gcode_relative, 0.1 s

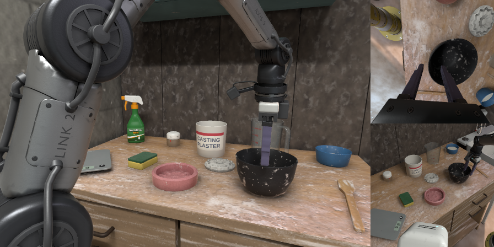R 441 -203 974, 14 1 -99, 99 0 14, 44. Camera -139 -206 1161, 92 33 -20, 34 -94 0

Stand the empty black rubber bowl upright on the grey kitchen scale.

G91 G1 X-0.4 Y-0.4 Z-15.2
